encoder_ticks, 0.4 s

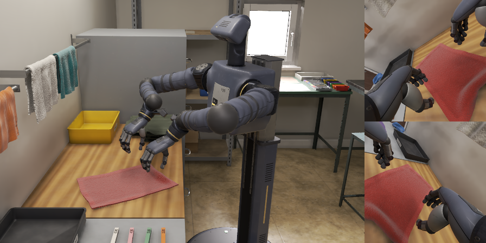R joints 66 51 -81 131 34 -74 69, 466 -122 105, 7 4 -100, 97 24 8, 46, tips 15 16 124, 21 77 126, 4 77 126, -13 78 121, -27 80 109. L joints 96 35 -114 132 36 -75 102, 445 70 104, 8 -3 -100, -98 16 -8, 45, tips 15 -17 124, 21 -77 125, 3 -77 125, -13 -78 122, -28 -79 109. Torso joints 672. Base. Camera 883 1256 731, -40 -85 -33, -91 42 1
2798,2630,1126,3542,2437,1201,2838,46,15,16,124,21,77,126,4,77,126,-13,78,121,-27,80,109,3135,2446,751,3551,2453,1195,3208,45,15,-17,124,21,-77,125,3,-77,125,-13,-78,122,-28,-79,109,672,0,0,2048

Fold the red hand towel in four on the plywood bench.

2797,2581,1133,3409,2467,1278,2789,46,15,16,124,21,76,126,4,77,125,-13,77,121,-27,80,109,3119,2463,752,3425,2467,1320,3147,45,15,-17,124,21,-77,125,4,-77,125,-13,-78,122,-28,-80,109,671,0,0,2048
